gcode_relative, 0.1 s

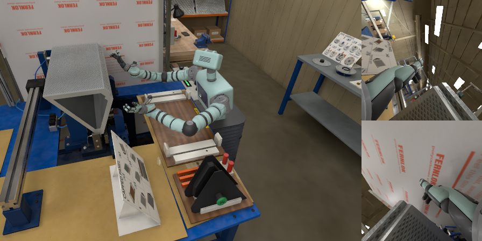R 692 -420 1215, 78 29 56, 23 -96 17, 0, tips 54 80 67, 19 67 88, 4 71 94. L 690 196 1219, 78 -25 57, -24 -97 -10, 0, tips 54 -81 67, 19 -68 88, 4 -71 93. Base. Camera 786 1334 1984, -28 -73 -62, -95 32 5

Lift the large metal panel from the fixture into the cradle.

T1 G91 G1 X0.0 Y-1.0 Z0.3
T2 G91 G1 X-0.5 Y-0.1 Z0.6 A0.5 B0.0 C0.4 S0.0
